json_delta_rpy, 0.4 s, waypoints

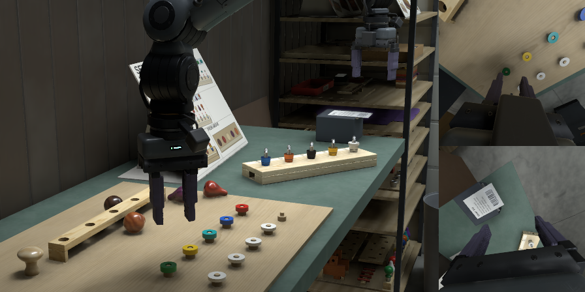R 360 -330 201, 0 0 -100, -96 27 0, 94. L 435 636 103, 0 -1 -100, -74 -68 1, 38. Base. Camera -46 1482 439, 42 -88 -23, -90 -43 -1

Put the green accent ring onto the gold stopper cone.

{"right": {"position": {"x": -0.2, "y": -0.4, "z": 0.0}}, "left": {"position": {"x": 2.0, "y": 21.6, "z": -35.3}, "rotation": {"roll": 0.3, "pitch": -0.1, "yaw": 0.0}}}
